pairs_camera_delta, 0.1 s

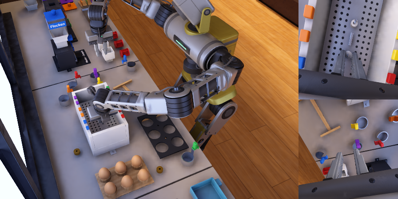R -220 -217 1402, -2 66 75, -91 29 -29, 26. L -196 81 1275, -15 40 90, 91 -29 29, 15. Base. Camera 1070, 0 -70 -71

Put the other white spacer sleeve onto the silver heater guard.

L: position x=+0 y=+4 z=+4 grip=-15 | base forward=+0 left=+0 turn_left=+0.0
